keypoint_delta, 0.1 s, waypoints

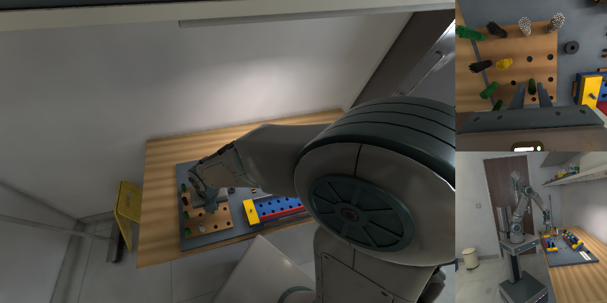R -57 595 234, 0 100 0, 97 0 23, 25. Base. Head 40 50. Camera 672, 0 77 64, 100 0 0

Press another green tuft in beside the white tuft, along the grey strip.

R501501500499499501499499501 B500500500 E499500
